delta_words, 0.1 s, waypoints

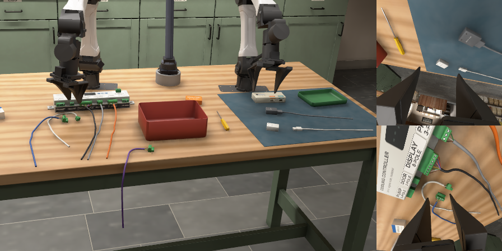R -331 694 1602, -10 98 -16, 86 1 -51, 42. L 307 655 1691, 0 86 -52, 99 9 15, 75. Camera 762, 3 43 90, 100 -6 0

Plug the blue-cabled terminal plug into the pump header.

R left 19 down 1 near 24 tipnear 6 cw 28 tipleft 6 L right 0
